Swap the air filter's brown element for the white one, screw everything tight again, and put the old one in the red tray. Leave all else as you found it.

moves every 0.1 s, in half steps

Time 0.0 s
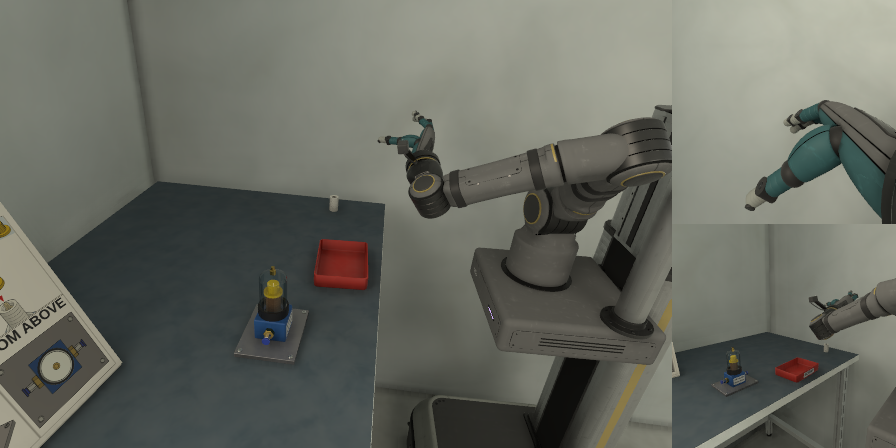C528 R538562477440494580574458552081t513490603i518589604m503590605e617549408

R499500502
R499494502
R499482502e500482500
R499462502e500464500
R498444503e502446501
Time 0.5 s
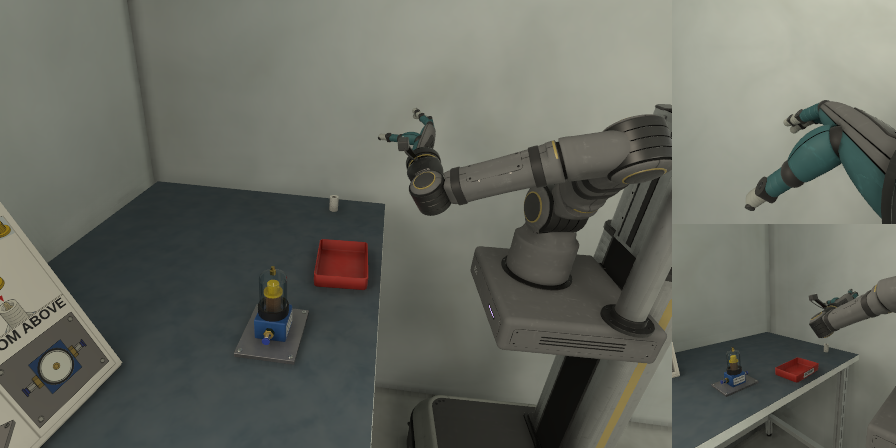C528 R538559477440494580574458552081t513490603i518589604m503590605e617547408

R498434503e503440502
R498434503e503440502
R499438502e502442501
R499442502e500442500
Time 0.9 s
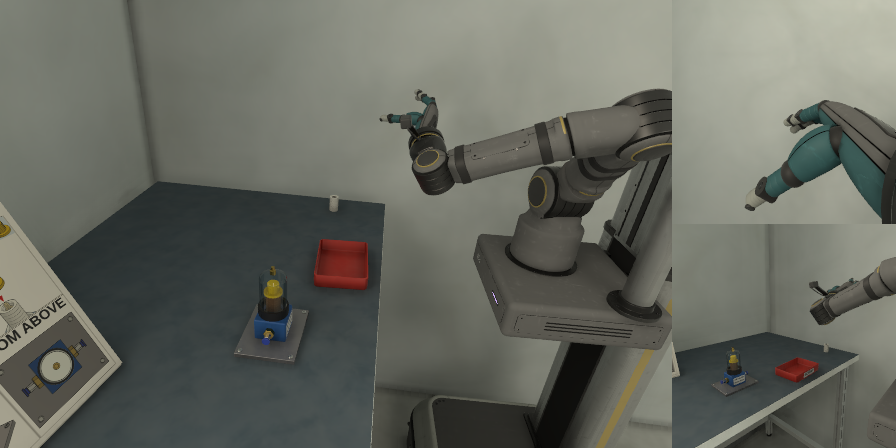C528 R538549477440494580574458552081t513490603i518589604m503590605e618538409

R499452502e497444498
R499468502e495458497
hold
hold
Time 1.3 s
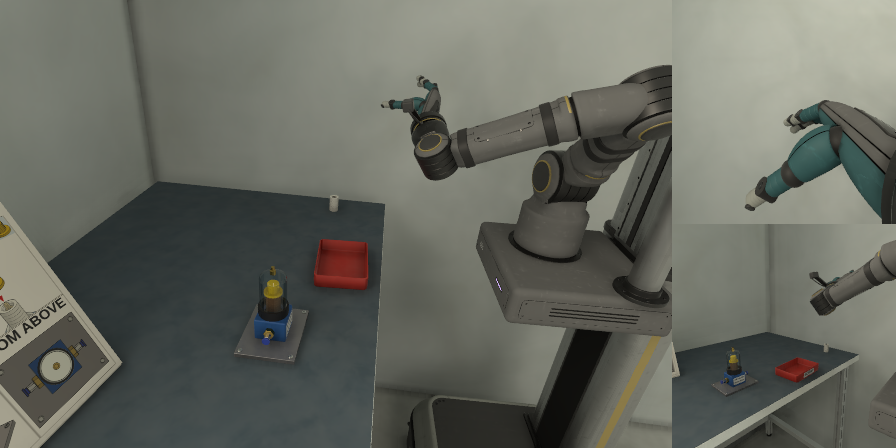C528 R538543477440494580574458552081t513490603i518589604m503590605e617530408

hold
hold
hold
B503505500
B510515500
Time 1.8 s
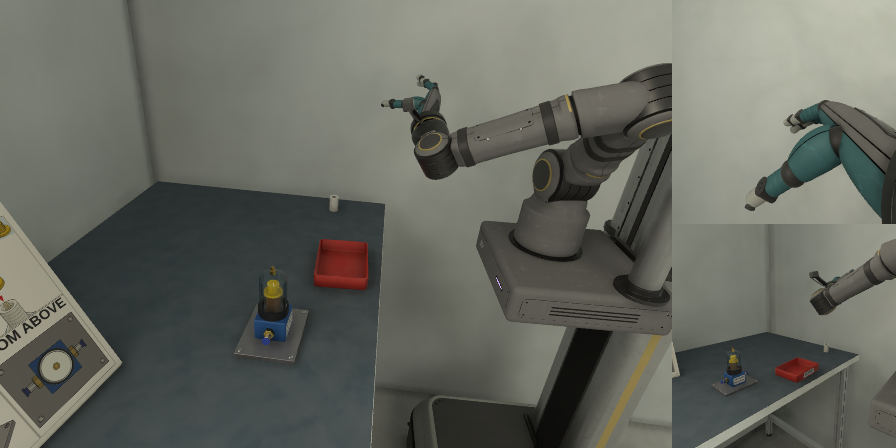C528 R538543476440494580574458552081t513490603i518589604m503590605e617530408

B519527500
R493500496 B526537500
B531545500
B534549499
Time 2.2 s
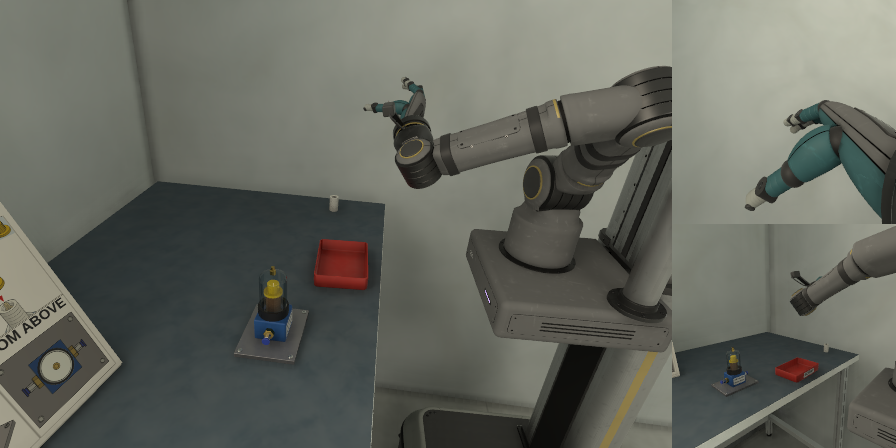C528 R527543463440494580574458552081t513490603i518589604m503590605e606530394

B534550499
B532547500
B528541500
B522532500
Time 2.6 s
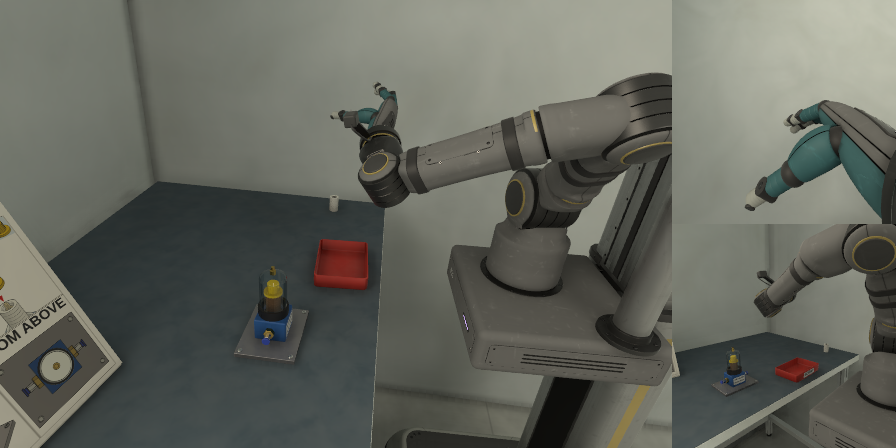C528 R511543443440494580574458552081t513490603i518589604m503590605e591530375

B514521500
hold
hold
hold
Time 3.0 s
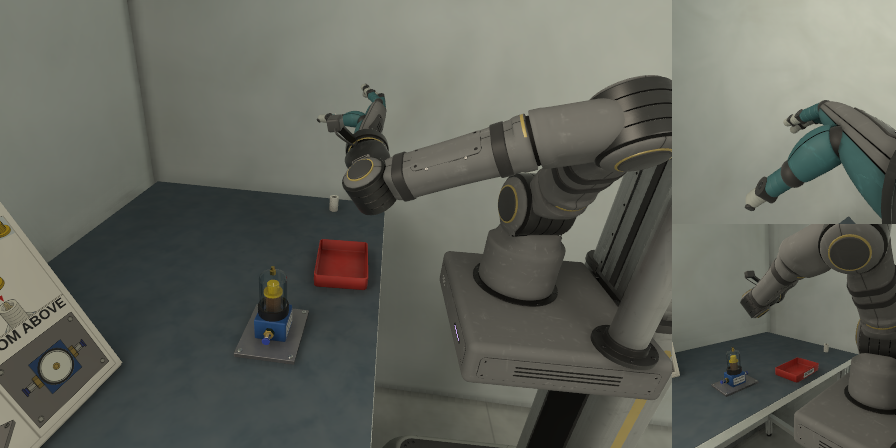C528 R508543439440494580574458552081t513490603i518589604m503590605e587530370

hold
hold
hold
hold
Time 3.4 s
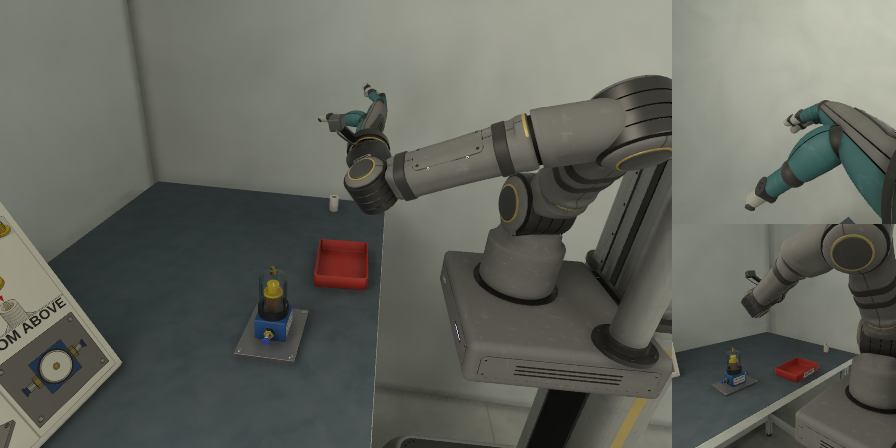C528 R508543439440494580574458552081t513490603i518589604m503590605e587530370

hold
R495496502499496502500
R485488498497488505500
R471476495494478510500
R456462489488464516500
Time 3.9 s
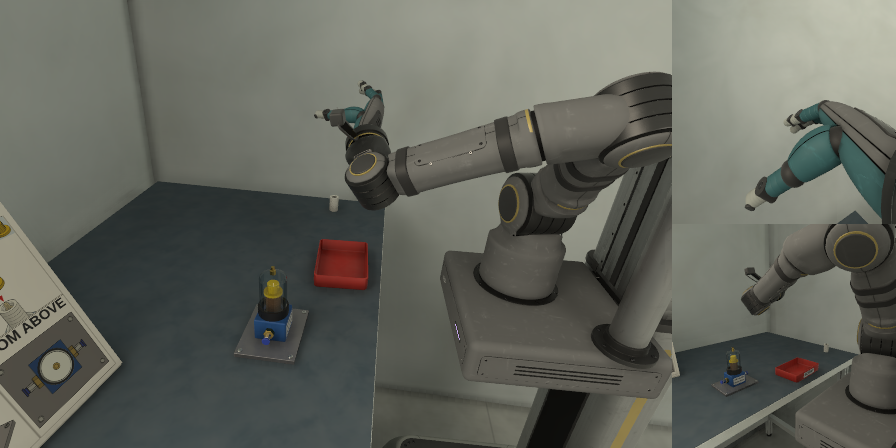C528 R505541438435493576572461558081t513490603i518589604m503590605e588529371

R438448483483450522500
R424434476477436528500
R414422470472426533500e540456555
R406416463467416534500e541452569
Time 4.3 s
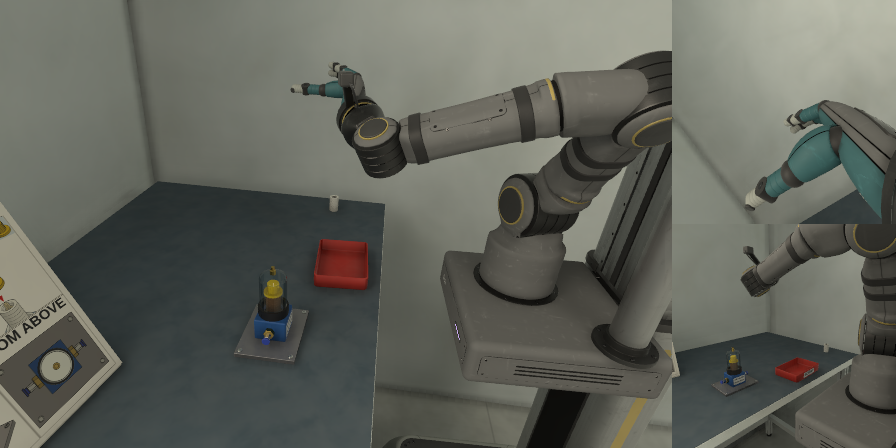C528 R493531433415489551552480583081t513490603i518589604m503590605e593524376

R402412458461408533500e539448582
R398418456454402529500e533450592
R398432454447398521500e523452602
R398458454441396510500e507456610
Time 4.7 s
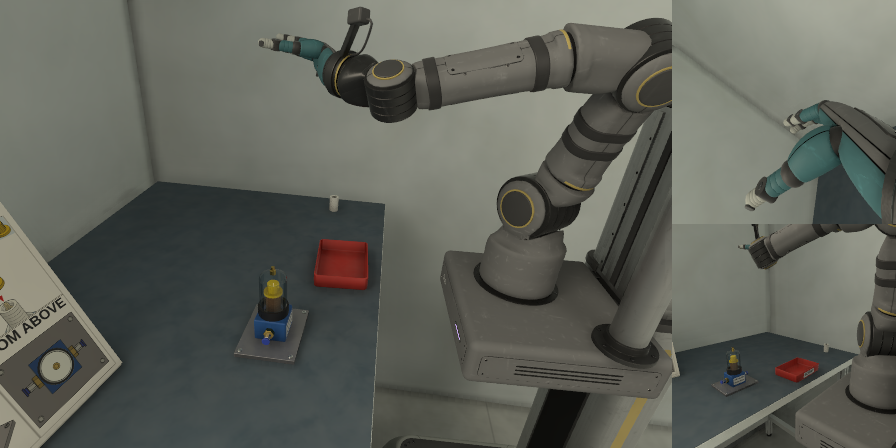C528 R477518424402482506505508600081t513490603i518589604m503590605e598516390

R398492449438396495500e489462613
R401526435437396481500e469470611
R411552406440396464500e451478603
R427568369445396451500e436486588
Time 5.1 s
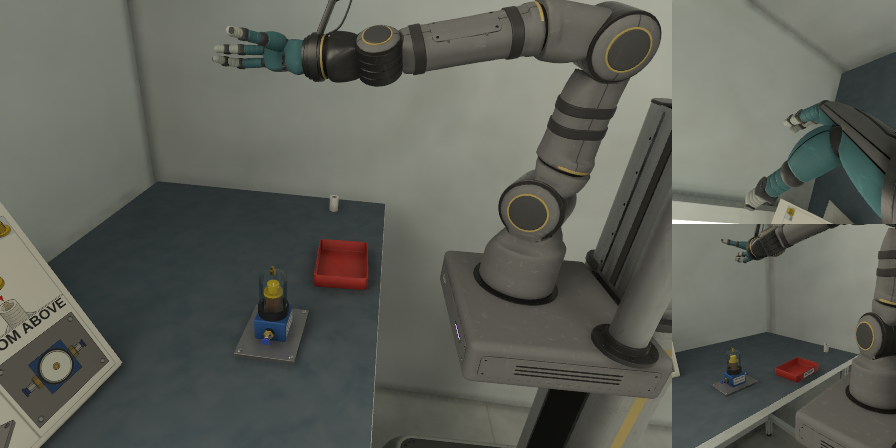C528 R462520411410485458456541580081t513490603i518589604m503590605e595511407

R448576340455396438500e424494570
R476590328468400427500
R503608332481408416500
R530628349495418407500e404518508
